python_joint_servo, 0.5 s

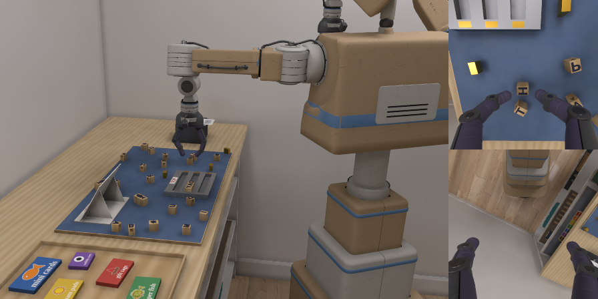R joints 149 -13 -118 76 -61 64 91, 347 -12 351, 0 0 -100, 0 100 0, 126, tips 0 -74 146, 0 74 147. L joints 92 68 -102 94 -79 0 3, 350 480 54, 0 0 -100, 38 92 -1, 34, tips 0 25 146, 0 -25 146. Torso joints 493. Base. Camera -1132 834 629, 89 -29 -35, -30 -95 2
right.servo_j([2.602, -0.221, -2.066, 1.332, -1.069, 1.119, 1.592])
right.gripper.move(0.126)
right.move_thumb(0.000, -0.074, 0.146)
right.move_index(0.000, 0.074, 0.147)
left.servo_j([1.605, 1.182, -1.781, 1.637, -1.371, -0.007, 0.059])
left.gripper.move(0.034)
left.move_thumb(0.000, 0.025, 0.146)
left.move_index(0.000, -0.025, 0.146)
torso.move(0.493)
base.move(0.000, 0.000, 0.000)

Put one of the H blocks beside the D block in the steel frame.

right.servo_j([2.607, -0.223, -2.069, 1.328, -1.070, 1.127, 1.589])
left.servo_j([1.631, 1.166, -1.894, 1.636, -1.279, -0.009, 0.047])
left.gripper.move(0.016)
left.move_thumb(0.000, 0.015, 0.146)
left.move_index(0.000, -0.016, 0.146)
torso.move(0.491)
